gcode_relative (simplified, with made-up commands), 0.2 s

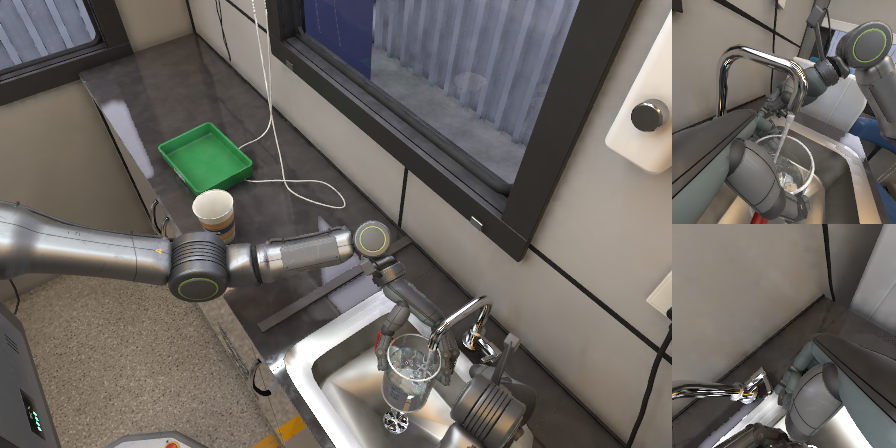R 771 -323 57, 26 68 -68, 56 -68 -47, 0, tips 25 52 96, 21 56 148, 7 52 88, -12 48 79, -26 46 71. L 672 -239 50, -57 -52 -63, -65 76 -4, 92, tips 24 -3 147, 25 -118 150, 3 -108 150, -16 -106 145, -37 -92 131. Camera 351 -479 907, 36 54 -76, 82 -57 -2

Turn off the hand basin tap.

T1 G91 G1 X4.8 Y7.9 Z2.0
T2 G91 G1 X0.0 Y0.0 Z0.0 A0.0 B0.0 C0.0 S77.7
